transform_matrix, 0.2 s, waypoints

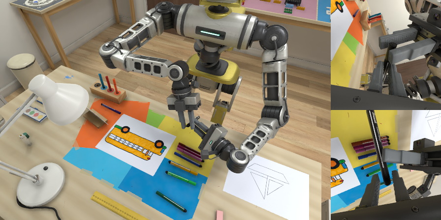R 405 45 177, 32 37 -87, -9 93 36, 25. L 371 60 157, -45 -89 -6, -47 18 86, 11. Base. Camera 840 168 777, -59 -29 -75, -44 90 -1
right matrix: -0.944 -0.091 0.318 0.405 0.036 0.927 0.373 0.045 -0.328 0.363 -0.872 0.177; gripper: 0.025
left matrix: 0.760 -0.471 -0.449 0.371 -0.413 0.183 -0.892 0.060 0.502 0.863 -0.055 0.157; gripper: 0.011
base: 0.000 0.000 0.000

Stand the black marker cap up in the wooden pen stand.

right matrix: -0.996 -0.093 -0.008 0.405 -0.090 0.927 0.364 0.046 -0.027 0.363 -0.931 0.176
left matrix: 0.760 -0.470 -0.448 0.371 -0.413 0.183 -0.892 0.060 0.502 0.863 -0.055 0.157; gripper: 0.000
